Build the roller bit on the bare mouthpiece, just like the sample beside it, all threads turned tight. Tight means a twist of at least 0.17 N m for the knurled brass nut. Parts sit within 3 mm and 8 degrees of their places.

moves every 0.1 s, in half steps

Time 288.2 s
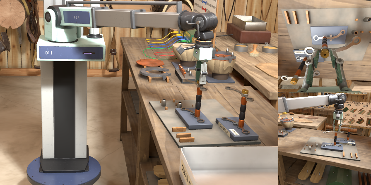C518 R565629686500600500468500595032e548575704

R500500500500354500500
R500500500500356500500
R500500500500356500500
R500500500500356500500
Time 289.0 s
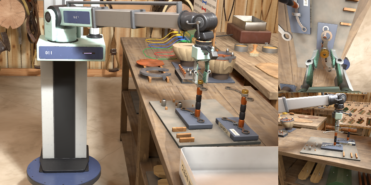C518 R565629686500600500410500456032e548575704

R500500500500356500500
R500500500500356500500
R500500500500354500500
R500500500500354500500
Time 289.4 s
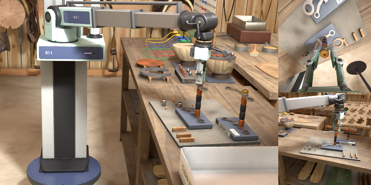C518 R565629686500600500473500404032e548575704

R500500500500356500500
R500500500500356500500
R500500500500356500500
R500500500500354500500
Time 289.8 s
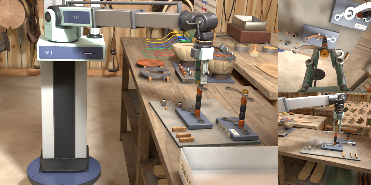C518 R565629686500600500554500416032e548575704

R500500500498354499500
R500500500498356499500
R500500500500356500500
R500500500500364500500
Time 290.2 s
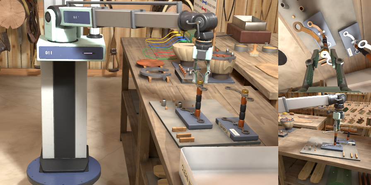C518 R565629686500600500599500484032e548575704

R500500500500402500500
R500500500500446500467
R500500500500482500500
hold
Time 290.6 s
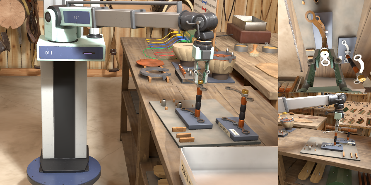C518 R565629686500600500598500518025e548575704

hold
hold
hold
R500500500500548500500
R500500500500594500500
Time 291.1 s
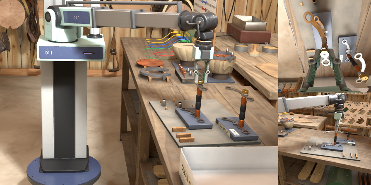C518 R565629686500600500599500513022e548575704

R500500500500632500500
R500500500500642500500
R500500500500644500500
R500500500500644500500
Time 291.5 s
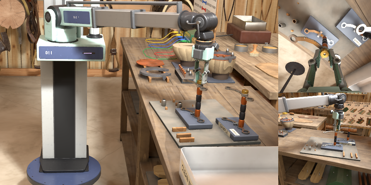C518 R565629686500600500572500431022e548575704

R500500500500644500500
R500500500500644500500
R500500500500646500500
R500500500500646500500
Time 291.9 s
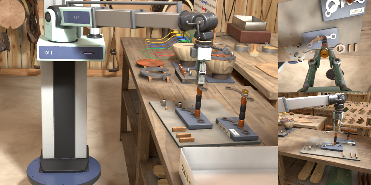C518 R565629686500600500496500400022e548575704

R501500498500646500500
R501500498500644500500
R501500498500644500500
R501500498500644500500
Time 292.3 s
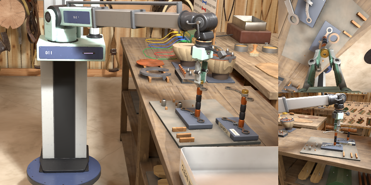C518 R565629686500600500423500436022e548575704

R501500498500646500500
R501500498500646500500
R501500498500646500500
R501500498500644500500
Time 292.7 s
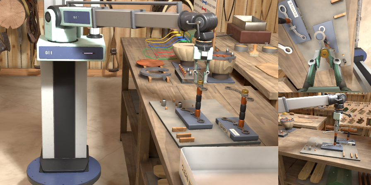C518 R565629686500600500401500516022e548575704

R499500497500644500500
R499500497500646500500
R499500497500646500500
R499500497500646500500
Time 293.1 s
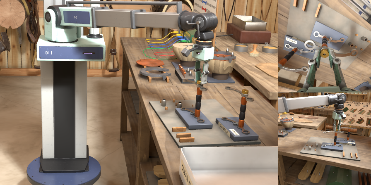C518 R565629686500600500447500584022e548575704

R498500499500644500500
R498500499500644500500
R498500499500644500500
R498500499500638500500
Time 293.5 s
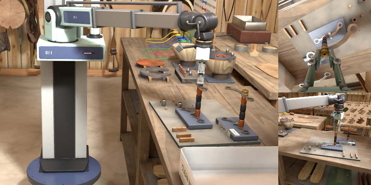C518 R565629686500600500517500599022e548575704

R498500499500600500500
R498500499500554500510
hold
hold
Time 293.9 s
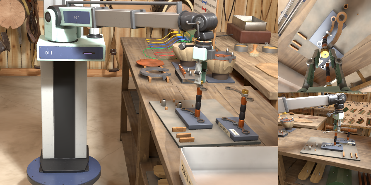C518 R565629685500600500558500582032e548575704

hold
R502500501500492500500
R502500501500452500500
R502500501500406500500
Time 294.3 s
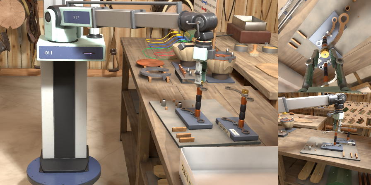C518 R565629686500600500546500589032e548575704

R500500500500372500500
R500500500500360500500
R500500500500356500500
R500500500500356500500
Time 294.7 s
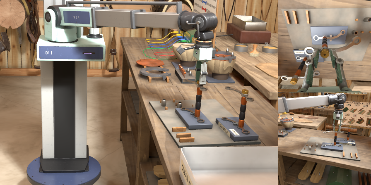C518 R565629686500600500467500595032e548575704

R500500500500356500500
R500500500500356500500
R500500500500354500500
R500500500500354500500
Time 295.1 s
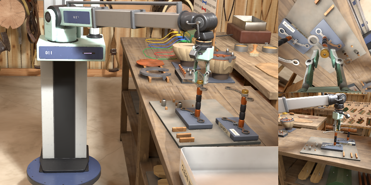C518 R565629686500600500408500538032e548575704

R500500500500354500500
R500500500500356500500
R500500500500356500500
R500500500500356500500
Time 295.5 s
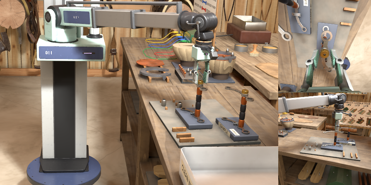C518 R565629686500600500410500456032e548575704

R500500500500356500500
R500500500500356500500
R500500500500354500500
R500500500500354500500
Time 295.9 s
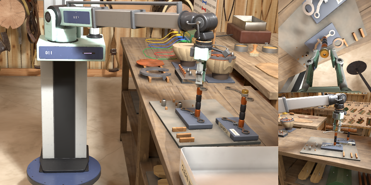C518 R565629686500600500473501404032e548575704

R500500500498354499500
R500500500498356499500
R500500500498356499500
R500500500500356500500
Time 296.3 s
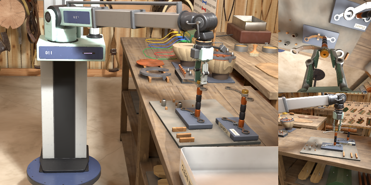C518 R565629686500600500545500411032e548575704

R500500500500354500500
R500500500500354500500
R500500500500356500500
R500500500500364500500
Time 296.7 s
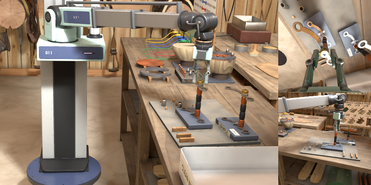C518 R565629686500600500599500485032e548575704

R500500500500402500500
R500500500500446500467
hold
hold
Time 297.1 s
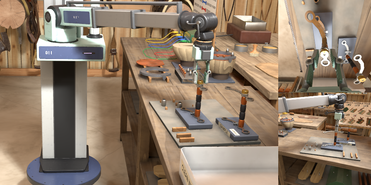C518 R565629686500600500598500518032e548575704

hold
hold
hold
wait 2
R500500500500548500500
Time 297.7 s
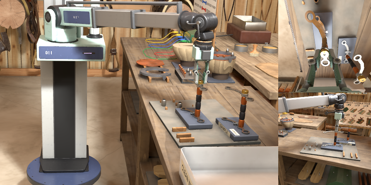C518 R565629686500600500598500517022e548575704

R500500500500594500500
R500500500500632500500
R500500500500642500500
R500500500500644500500
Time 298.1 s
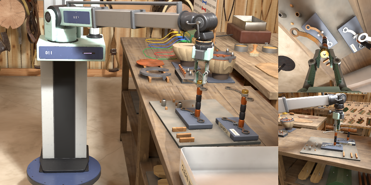C518 R565629686500600500590500457022e548575704

R500500500500646500500
R500500500500646500500
R500500500500646500500
R500500500500644500500
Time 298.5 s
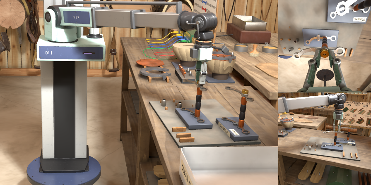C518 R565629686500600500517500401022e548575704

R500500500500644500500
R501500498500644500500
R501500498500646500500
R501500498500646500500
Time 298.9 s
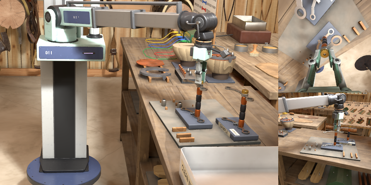C518 R565629686500600500438500422022e548576704

R501500498500646500500
R501500498500644500500
R501500498500644500500
R501500498500644500500
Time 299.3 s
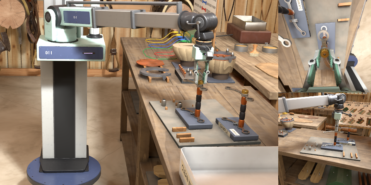C518 R565629686500600500400500495022e548576704

R501500498500646500500
R499500497500646500500
R499500497500646500500
R499500497500644500500
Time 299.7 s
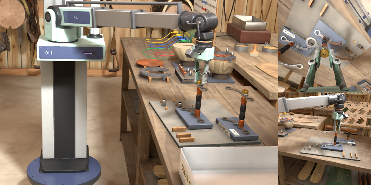C518 R565629686500600500430500571022e548576704

R499500497500644500500
R498500499500644500500
R498500499500646500500
R498500499500646500500
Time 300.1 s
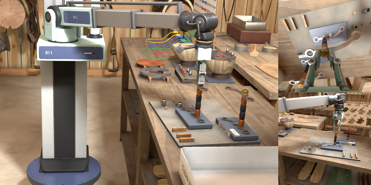C518 R565629686500600500507500600022e548576704

R498500499500638500500
R498500499500598500500
R498500499500552500510
R498500499500518500500
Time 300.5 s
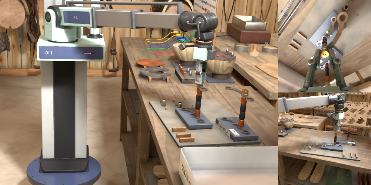C518 R565629686500600500557500582028e548576704

hold
hold
R502500501500492500500
R502500501500452500500
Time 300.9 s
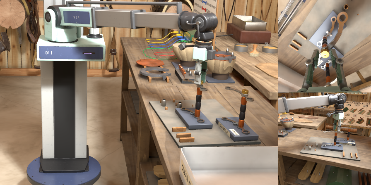C518 R565629685500600500555500583032e548576704

R502500501500406500500
R500500500500370500500
R500500500500358500500
R500500500500354500500
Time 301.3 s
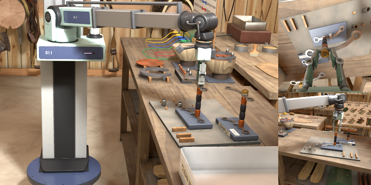C518 R565629686500600500487500599032e548576704

R500500500500354500500
R500500500500354500500
R500500500500354500500
R500500500500354500500
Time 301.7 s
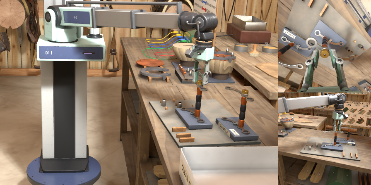C518 R565629686500600500417500556032e548576704

R500500500500352500500
R500500500500352500500
R500500500500352500500
R500500500500354500500
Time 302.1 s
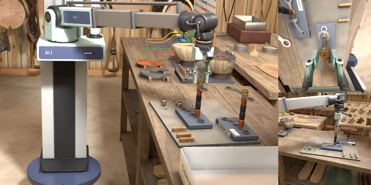C518 R565629686500600500404500473032e548576704

R500500500500354500500
R500500500500354500500
R500500500499354502500
R500500500499354502500
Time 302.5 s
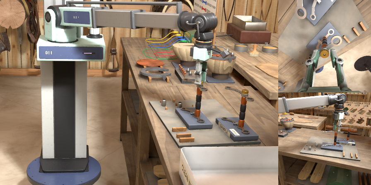C518 R565629686500600500457500410032e548576704

R500500500500352500500
R500500500500352500500
R500500500500352500500
R500500500500354500500
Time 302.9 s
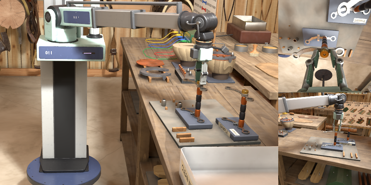C518 R565629686500600500540500409032e548576704

R500500500500362500500
R500500500500402500500
R500500500500446500467
hold
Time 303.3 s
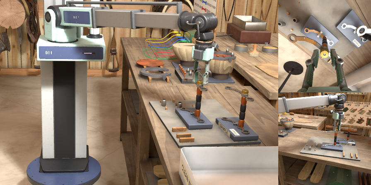C518 R565629686500600500582500442030e548576704

hold
hold
hold
hold
R500500500500546500500
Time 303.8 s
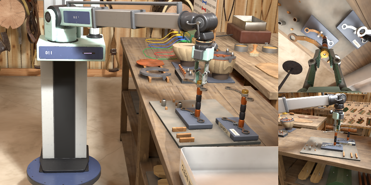C518 R565629686500600500582500443022e548576704

R500500500500592500500
R500500500500628500500
R500500500500636500500
R500500500500638500500
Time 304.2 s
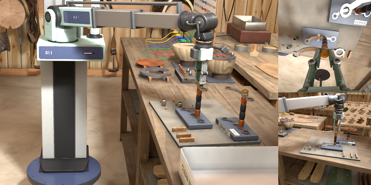C518 R565629686500600500526500403022e548576704

R500500500500640500500
R500500500500640500500
R500502500500640500500
R500500500500640500500
